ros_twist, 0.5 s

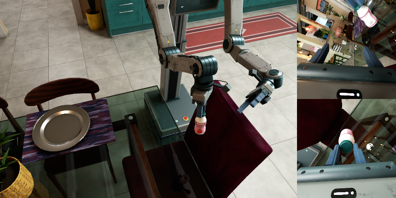R 745 -254 367, 21 0 -98, 67 -73 15, 32. L 785 -67 372, 40 -90 -16, -43 -3 -90, 85. Camera 1211 -626 1058, -64 20 -74, 30 95 -1

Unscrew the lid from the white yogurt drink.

right_twist: {linear: {x: 0.100, y: 0.053, z: 0.098}, angular: {x: 0.04, y: 0.29, z: -0.34}}
right_gripper: {position: 0.000}
left_twist: {linear: {x: 0.032, y: -0.086, z: 0.005}, angular: {x: -0.68, y: 1.06, z: 0.13}}
left_gripper: {position: 0.085}
